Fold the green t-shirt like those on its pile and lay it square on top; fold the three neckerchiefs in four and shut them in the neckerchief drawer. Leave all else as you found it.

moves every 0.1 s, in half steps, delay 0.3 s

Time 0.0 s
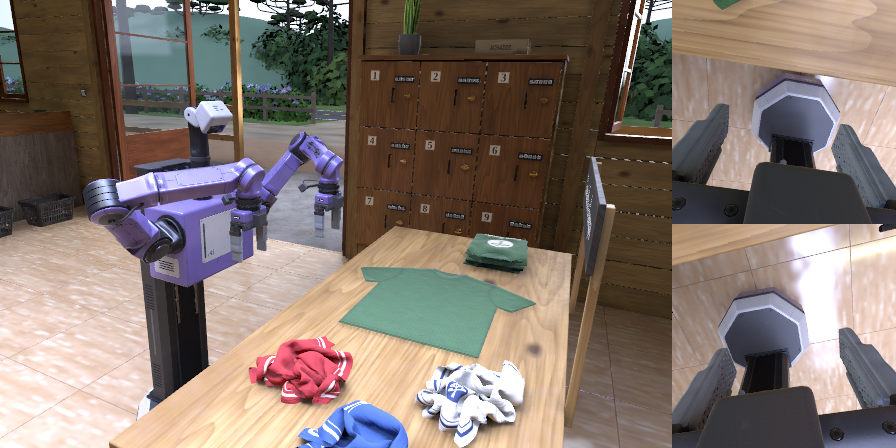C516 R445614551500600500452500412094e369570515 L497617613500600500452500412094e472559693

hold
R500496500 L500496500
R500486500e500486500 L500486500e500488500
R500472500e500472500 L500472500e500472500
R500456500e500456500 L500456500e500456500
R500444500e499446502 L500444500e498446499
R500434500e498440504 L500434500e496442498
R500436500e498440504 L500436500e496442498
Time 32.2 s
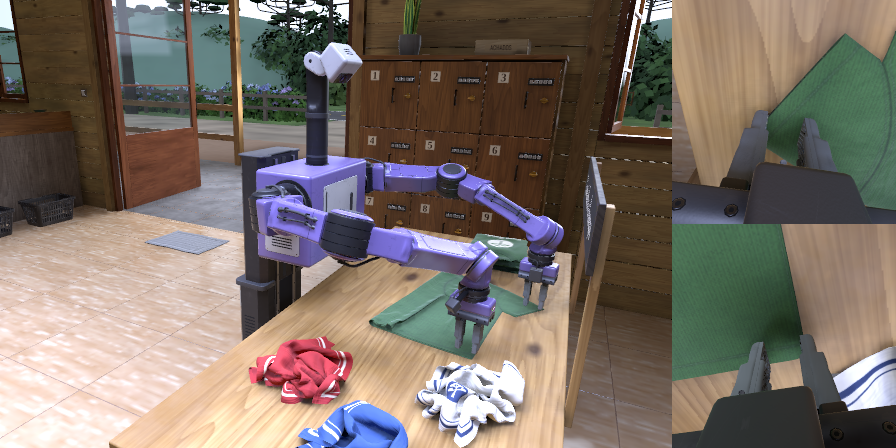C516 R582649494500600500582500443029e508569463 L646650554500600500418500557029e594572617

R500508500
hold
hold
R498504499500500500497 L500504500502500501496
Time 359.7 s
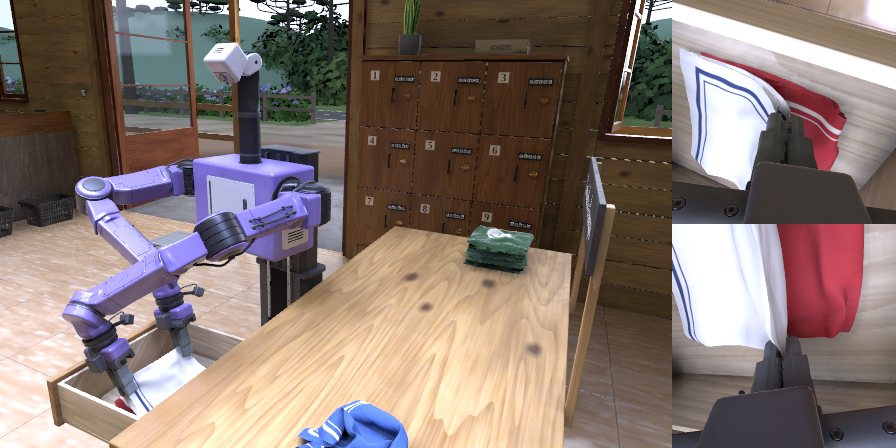C516 R405675521524596485414528543006e332581573 L385675481532595501414529542006e439581488

R477528511 L477530511501500503500
R478526510501500503500 L478526510
R481522509502500505500 L481522509502500505500
R483518508504500506500 L483516508501502507500
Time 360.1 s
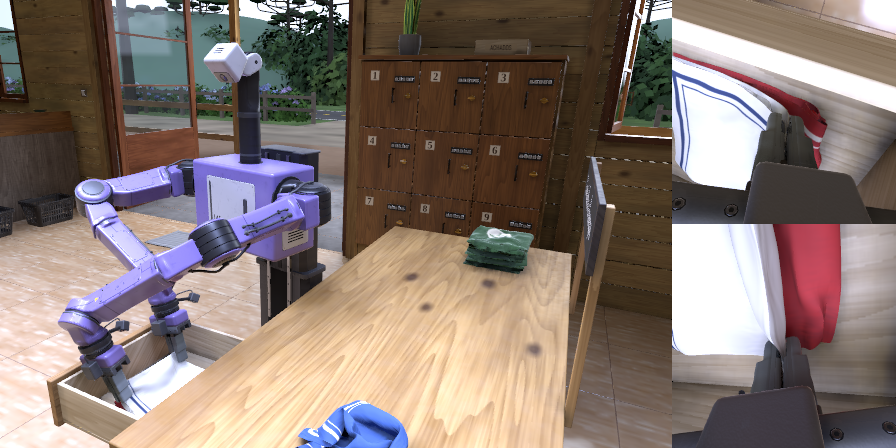C516 R401680523524596486414528543006e331583575 L381680483532595501414528542006e436587493

R486514507 L486514507501502507500
R491510505503500503500 L491510505
L494506504501500503500
hold
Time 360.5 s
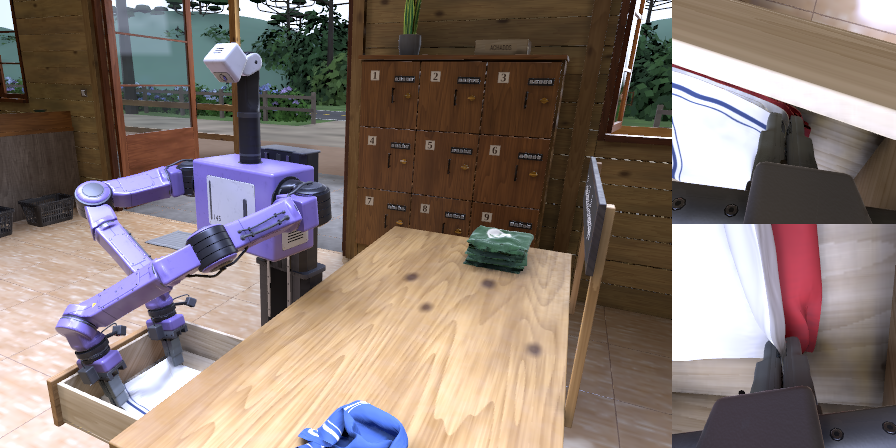C516 R398683524521597487413525543006e331584575 L378683484529596502413526543006e434590495

hold
L500500500
hold
R497500503501500503512 L497500501501500503512
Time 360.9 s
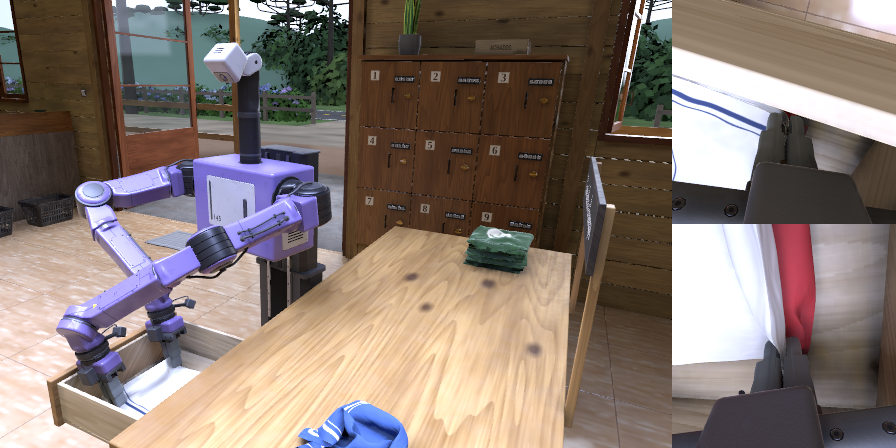C516 R397684525520597488413524543006e331584575 L377684485528596503413524543006e434590496

R491498505503500508500e502494496 L492498503504500506500
R486496507506500511521e506494492 L489496506506500511509
R486494507506500511500 L486494507506500511500
R486494507504500511509 L486494507506500511509
R488494508505500509500 L486494507505500509500
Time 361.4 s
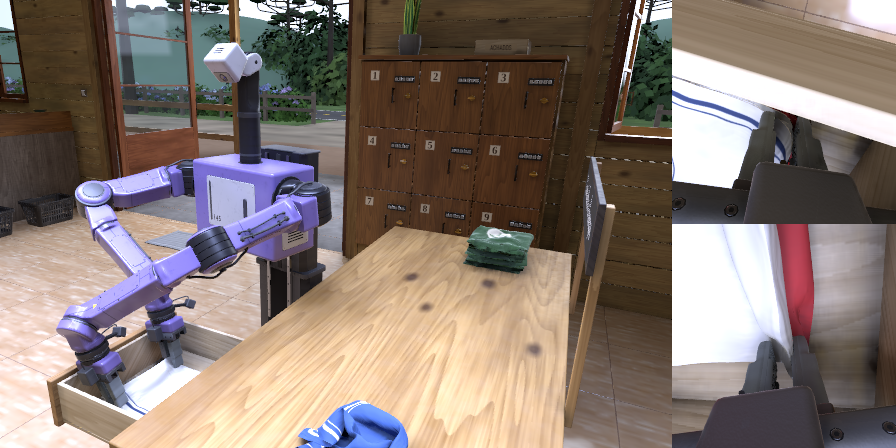C516 R396684525518598489412521543027e332584574 L376684485526597504413522543026e435590495

R486492507505500509500 L486490507505500509500
R486486507503500508500 L485486509503500508500
R485482509503500508504 L483482508504500506504
R485480509 L483480508502500505500
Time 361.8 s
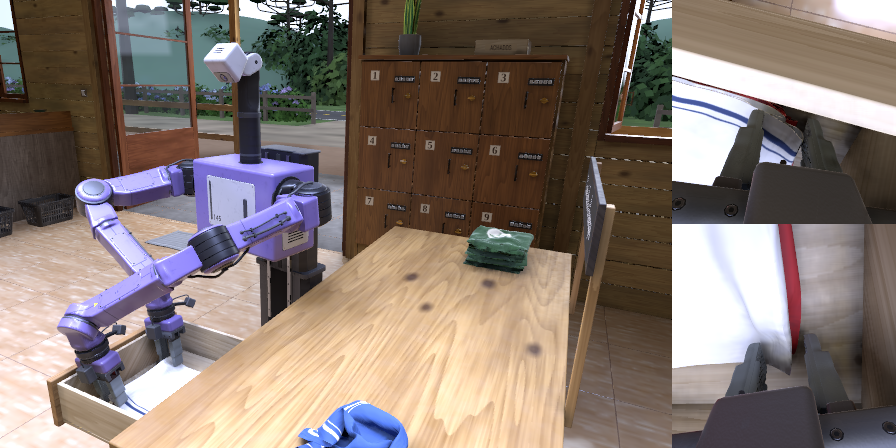C516 R394684526513599491412516544036e332582574 L374684486521598506411516544036e436589493

R486474507502500505500 L486474507502500505500
R489464506504500506500 L489464506502500505500e511482485
R494456504504500506500 L494456504504500506500e516476479
R497450501504500506500 L497450501504500506500
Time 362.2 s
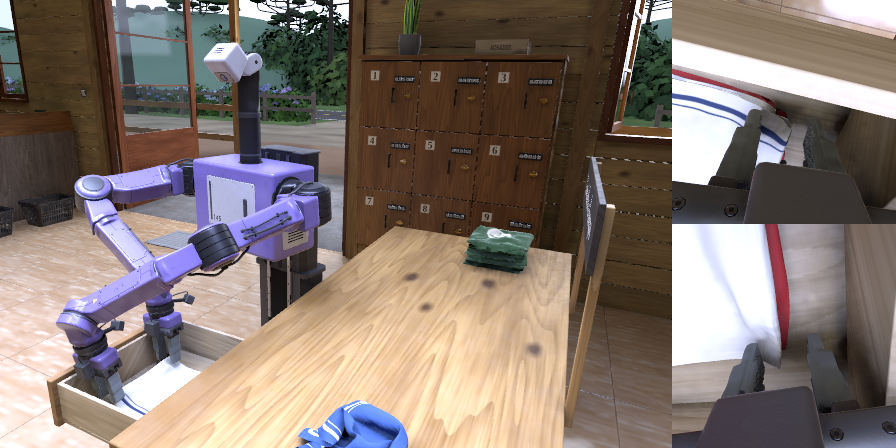C516 R392681528509599493411511544040e332578574 L372681487517598508411511544040e436587493

R506438496502500505500e503462499 L506438496504500506500
R520418489502500505500e514450489 L520416489502500505500
R536400484504500506500e521438483 L533398485502500505500
R544386481504500506500e532428477 L544386481502500505500
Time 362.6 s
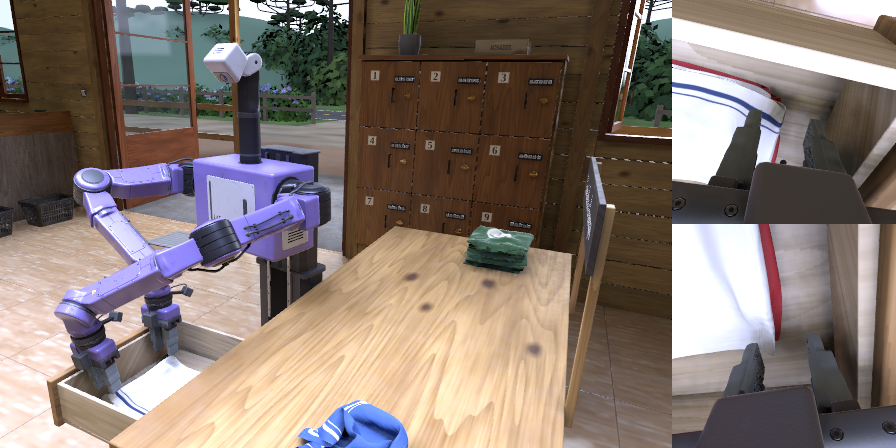C516 R390674528506600495411507544040e332572574 L371674488513599510411508544040e439582489

R547384480504500506500e533428480 L549382479504500506500
R547382480504500506500e536428484 L549380479
R547384480e540430485 L547380480505500504500
R548382478502500505500e543432487 L547382480505500504500
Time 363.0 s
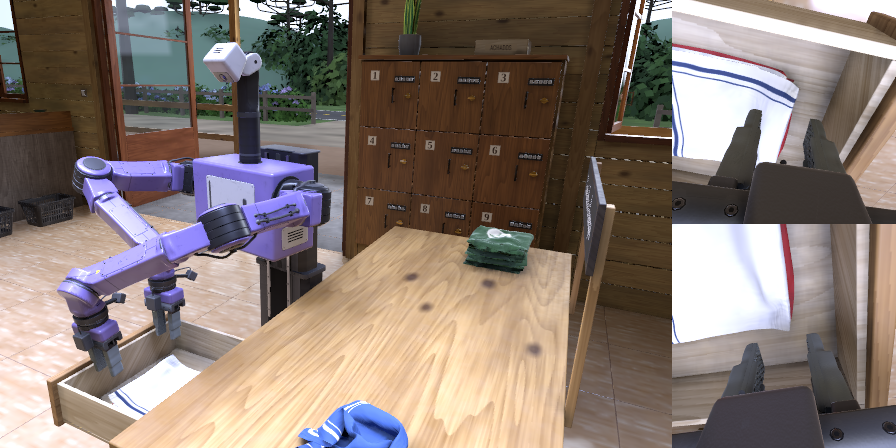C516 R396658525502600496411504545040e335562571 L375658485510599511410504544040e449569481

R541402483503500503500 L541402482
R527438488 L527436488
R512472497
hold
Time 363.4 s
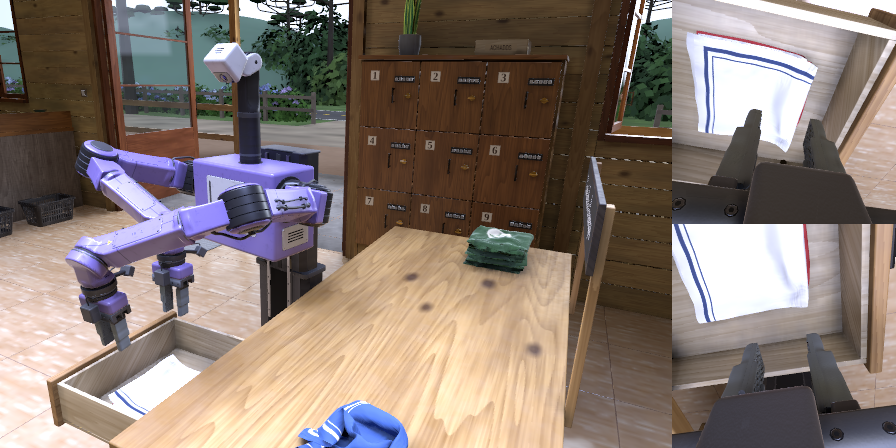C516 R402641522500600497411501545040e340553569 L382641482507599512410501544040e458560478

hold
hold
hold
B500500503
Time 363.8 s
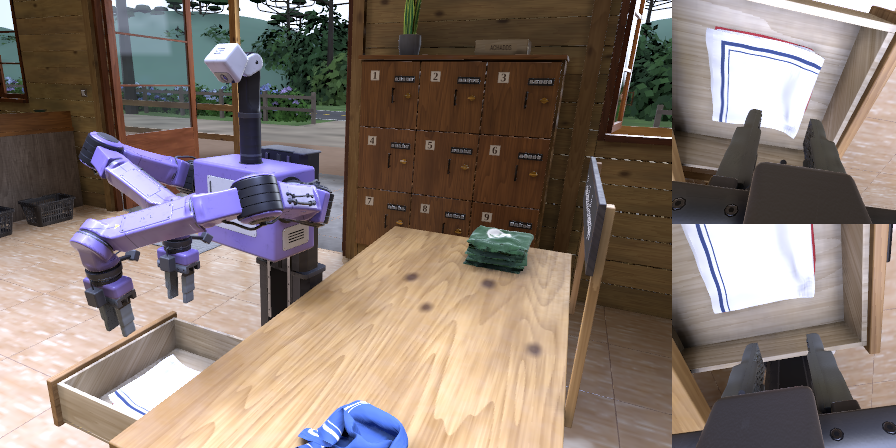C516 R405633521499600499411500545040e343548569 L385633481506599513410500544040e462556477

B501500510
B503500518
R501500498 B504500525
L503500497 B504500531
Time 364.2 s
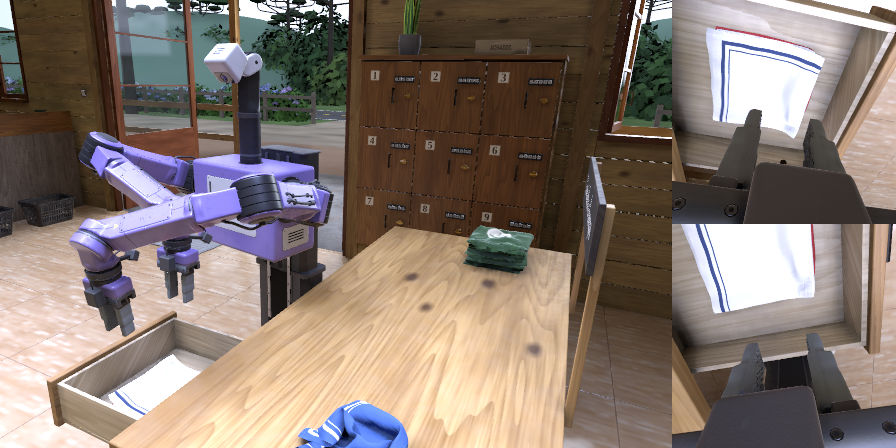C516 R406633521499600498410500545040e343548569 L386633481507599514410500544040e463556477

B505500537
R502500501 B506500543
B507500550
L501502498 B507500556
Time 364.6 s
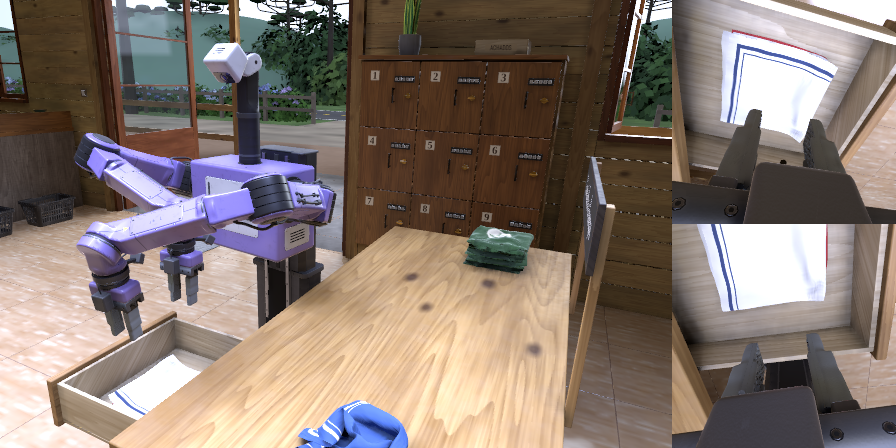C516 R411633516499600498407500537040e345549557 L394633474506599514407500537040e473556478

R503500499 B508500561
L503500499 B509501565
B510501570
B510501574
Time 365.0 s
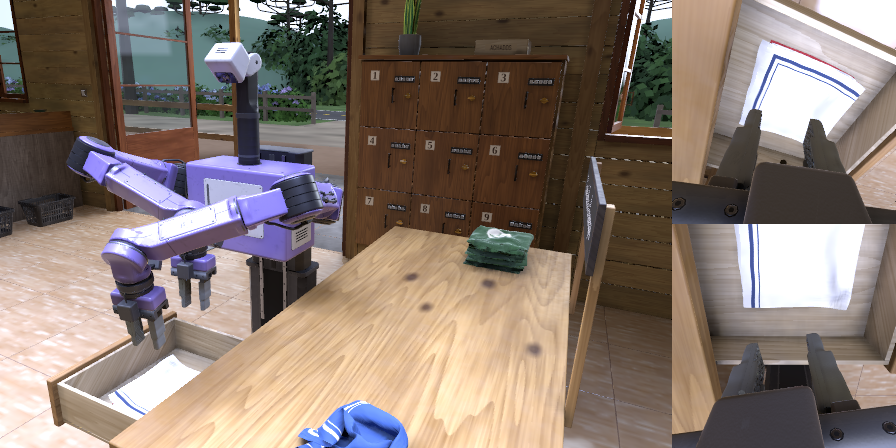C516 R420633510499600498403500525040e349549543 L409633466504599515403500524040e485556479

L502500501500498500500 B511501577
R502500501499498502500 B511501580
B512501582
B512501584
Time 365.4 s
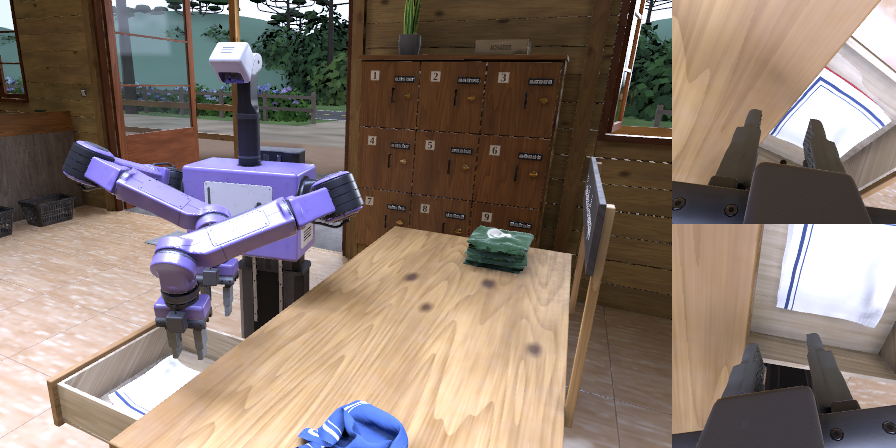C516 R438633501500600498400500502040e363549514 L437633456500599515400500501040e511556488

R500500500500500500500 B512501585
B511501586
B511501587
B512501586
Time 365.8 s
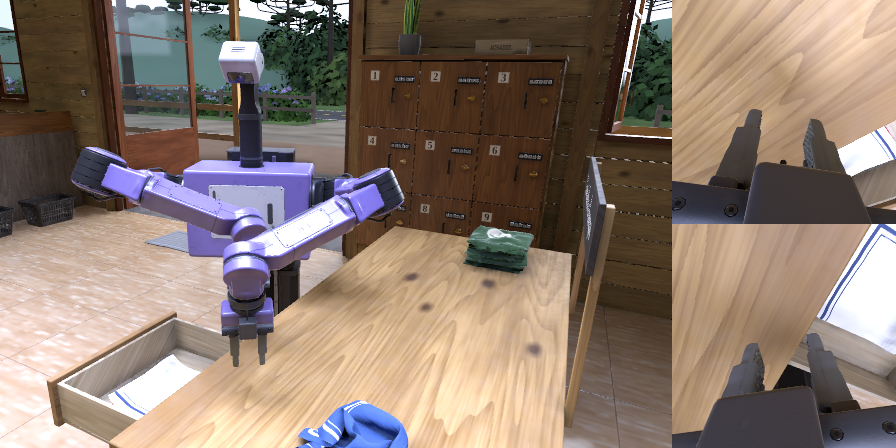C516 R459633497500600498403499477040e383548491 L469633453496599515403500476040e533556502

B512501585
B512501583
B511501581
B511501578
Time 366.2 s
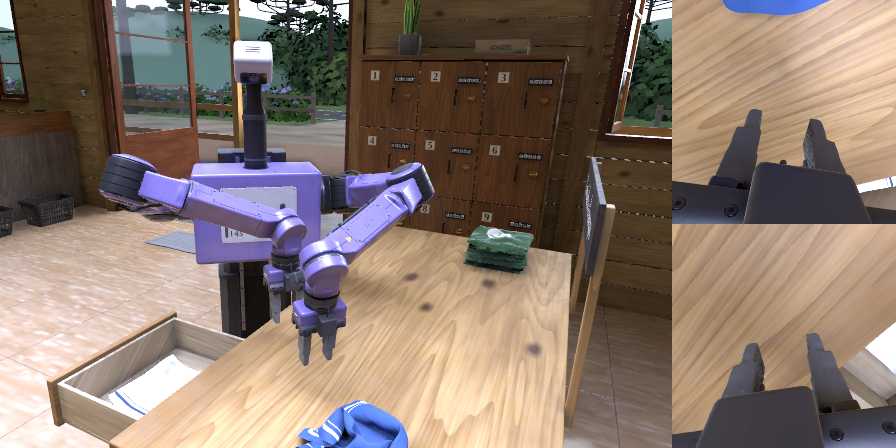C516 R478633498500600498410499456040e402548478 L497633458493599513411500455040e547556517

B510501575
B509501571
B509501566
B509501561
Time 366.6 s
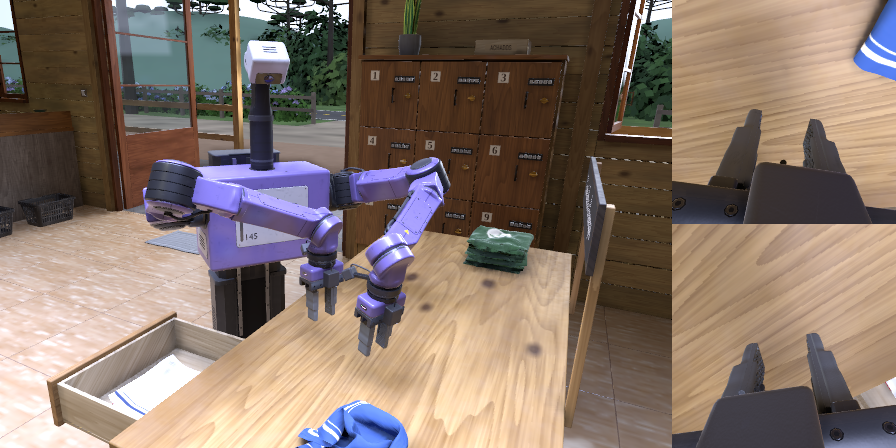C516 R500633504501600498425499433040e435548464 L529633471490599511426500433040e562556544

B508501556
L499500497 B507501551
B506501545
R498498499 B505501539
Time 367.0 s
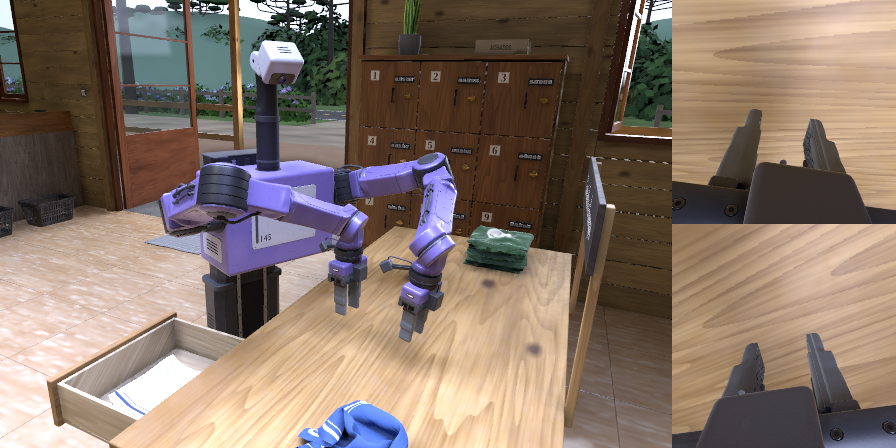C516 R513633511501600498438499422040e453548461 L548633484488599509439500421040e567556558

B504501532
B503501526
B502501519
R498500499 L498498499500502500500 B502501512
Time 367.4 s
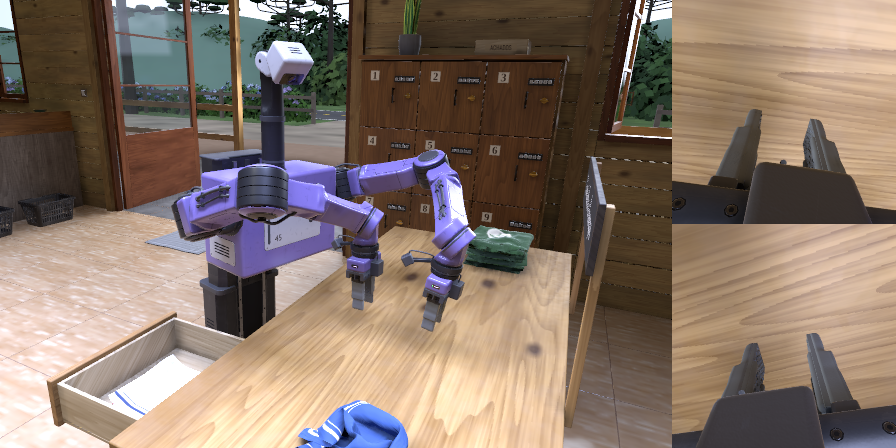C516 R523633519501600498450499413040e472548460 L561633497487599507451500413040e569556575

L496498498
hold
L499500497
hold
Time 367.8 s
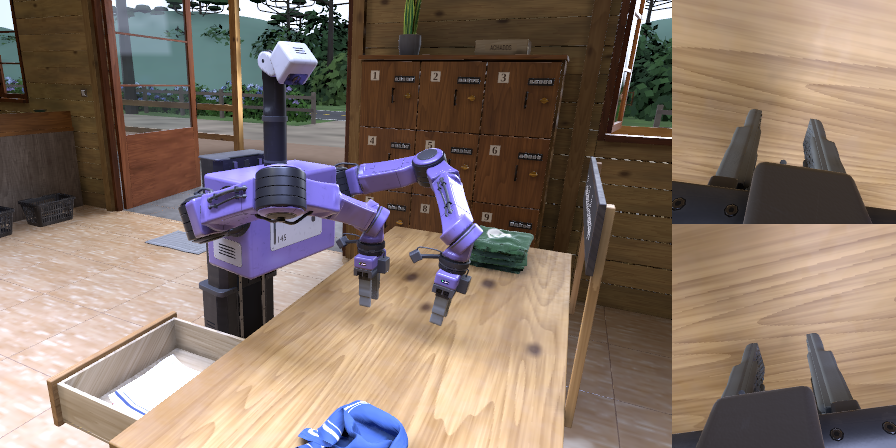C516 R526633522501600498455499411040e477548461 L565633502486599507455500411040e570556579

hold
hold
hold
hold
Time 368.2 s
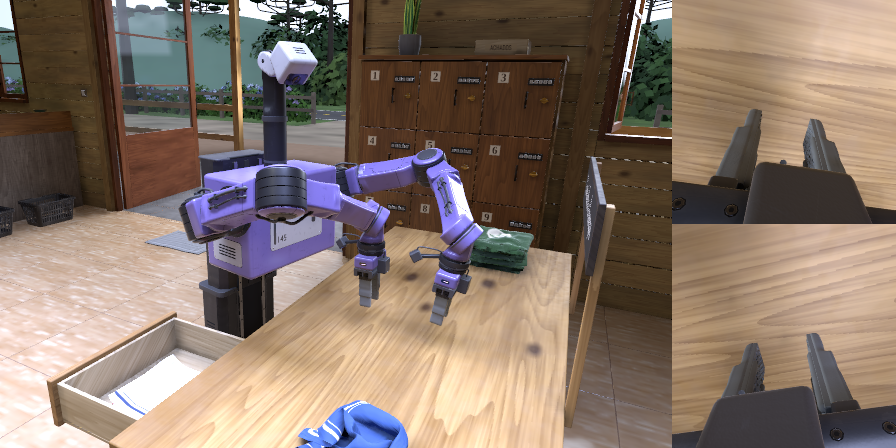C516 R525633522501600498455499411040e477548461 L565633501487599507455500411040e569556578

R487490461500504500500 B500500500
R476480423499508497500e436490447
R465470389499510497500e409488430
R461468379499512497500e397492428
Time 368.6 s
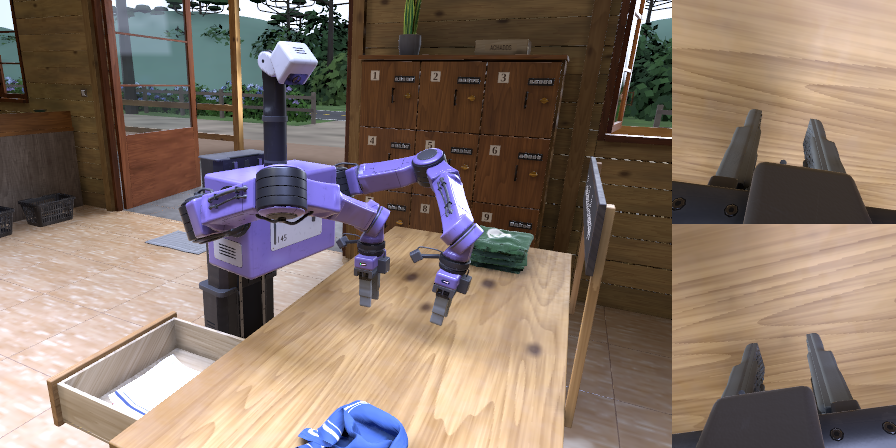C516 R525633521501600498454499411040e476548460 L565633501486599507455500411040e569556578

R460466376498512499500e390496434
R459466378498512499500e386500441
R459468378498512499500e385504449
R460468376498512499500e385508458
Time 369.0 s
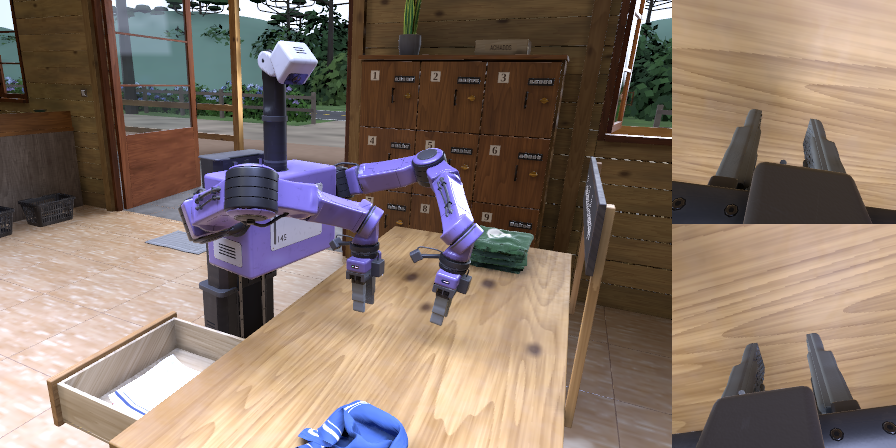C516 R519628503503600498449500414040e460547449 L565633501487599507455500411040e569556578

R460468376498512499500e386514465
R460466376498512499500e389518473
R465468376496512498500e397522479
R471472377495510496500
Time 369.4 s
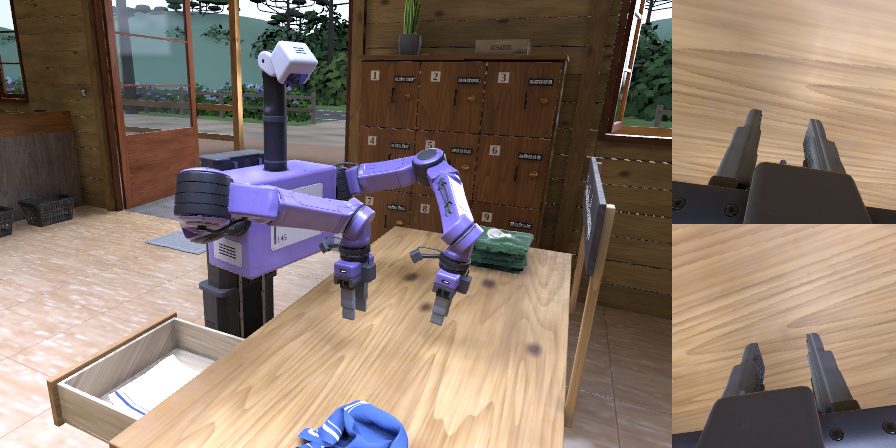C516 R513623483504600497443500418040e441548441 L565633501486599507455500411040e569556578

R475474376494510495500
R475474376494508495500
R477474377494508495500
R475474376494508495500e439528498
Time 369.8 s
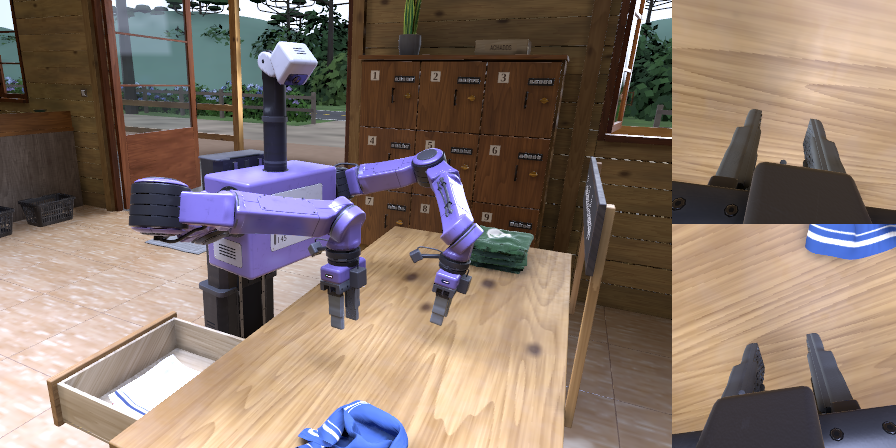C516 R507618463506600495439500421040e425552439 L565633501486599507455500411040e569556578

R477474377494510493500e445530499
R477474377493510492500e451526502
R476474379493510492500e459522503
R476476385494508495500e468518503
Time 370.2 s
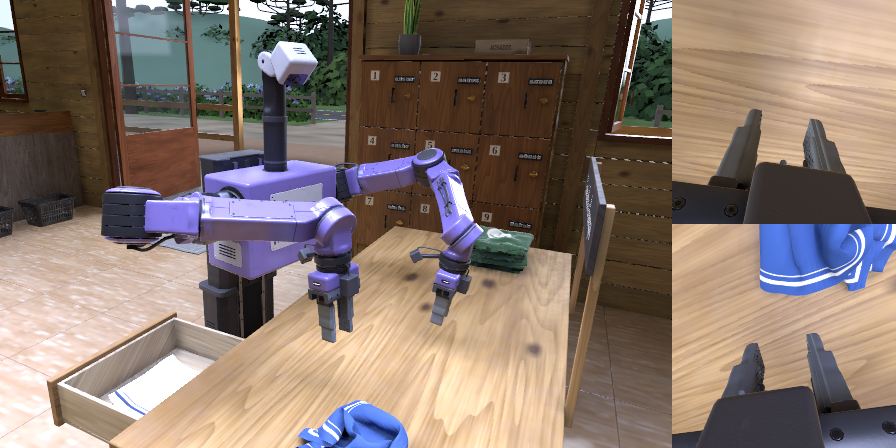C516 R503614444509599492435500424040e415556438 L565633501486599507455500411040e569556578

R483482417495506497500
R490490454
R498496481498502499500
R500498496
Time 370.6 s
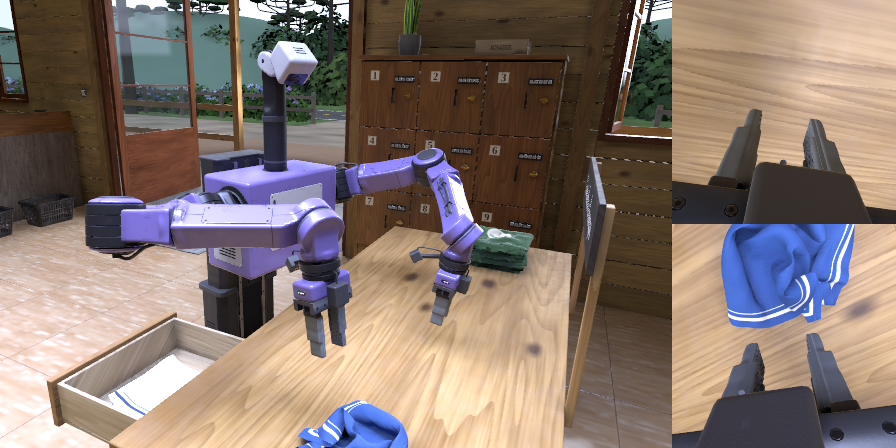C516 R500610427512599489432500427040e410559439 L565633501486599507455500411040e569556578

hold
hold
R482528505499494497500
R463554509495486496503
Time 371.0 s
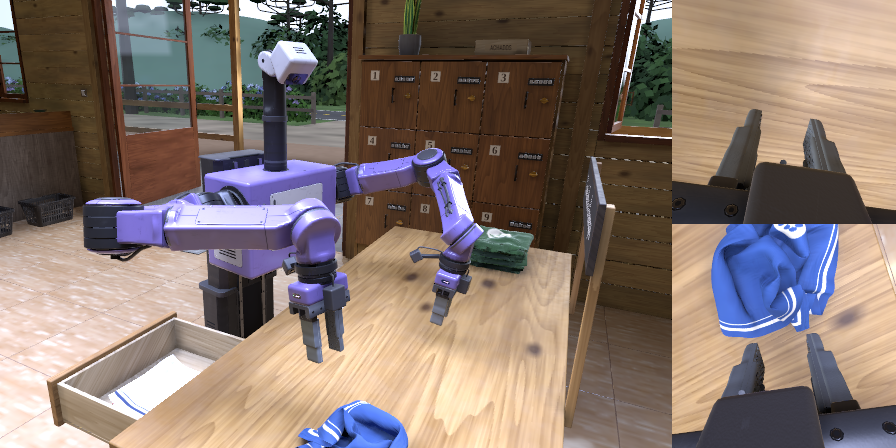C516 R499610423512598488431500428040e409559439 L565633501486599507455500411040e569556578

R447578515496482494500
R441584514494480493500
R440586516496480494500
R444582516495480496500
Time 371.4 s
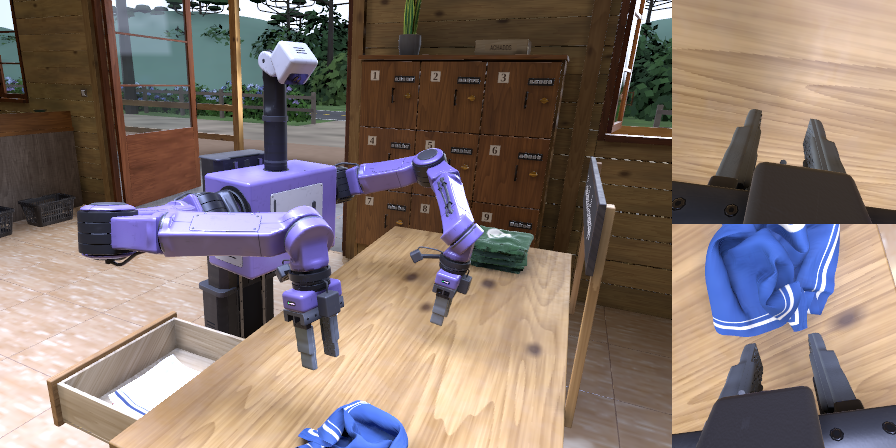C516 R495616424515598487435500424043e403564440 L565633501486599507455500411040e569556578

R459558512497486497500
R477532507
hold
hold
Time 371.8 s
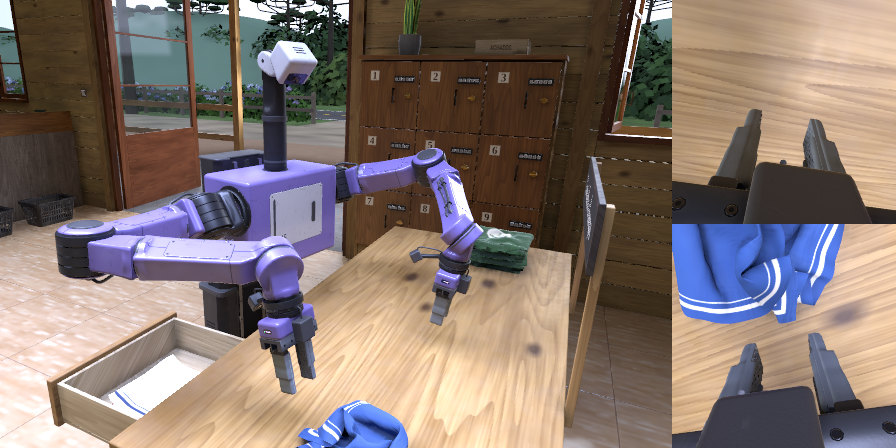C516 R486628426519597487443500418043e394572443 L565633501486599507455500411040e569556578

hold
hold
R493504497509506489500
R485510493518510480497
R479512493527516470500
